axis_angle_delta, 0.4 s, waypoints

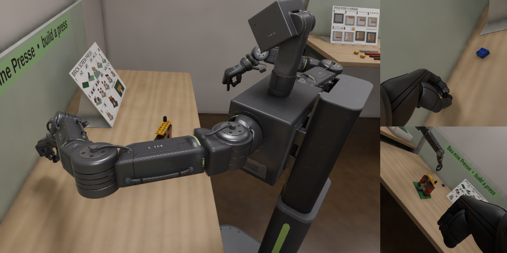R 356 -296 214, 10 13 -99, 60 78 16, 0, tips 18 37 68, 15 40 105, 5 37 62, -8 34 56, -19 32 50. L 614 395 98, 1 1 -100, -97 -26 -1, 9, tips 13 -30 104, 19 -51 105, 5 -51 105, -8 -34 48, -18 -34 43. Base. Camera -146 699 737, 47 -68 -56, -79 -61 8

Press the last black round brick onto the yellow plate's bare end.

right position: 3.5 11.5 -1.1; rotation: 0.44 -0.26 0.86 16.4; thumb: 0.0 0.0 0.0; index: 0.0 0.0 0.0; middle: 0.0 0.0 0.0; ring: 0.0 0.0 0.0; little: 0.0 0.0 0.0
left position: -5.9 -10.1 3.6; rotation: -0.10 0.10 0.99 3.4; gripper: 0.0; thumb: 0.0 -0.9 -0.3; index: 0.0 0.5 -0.2; middle: 0.0 0.5 -0.2; ring: -0.1 -0.1 -0.1; little: 0.0 0.0 0.0
base: 0.0 0.0 0.0
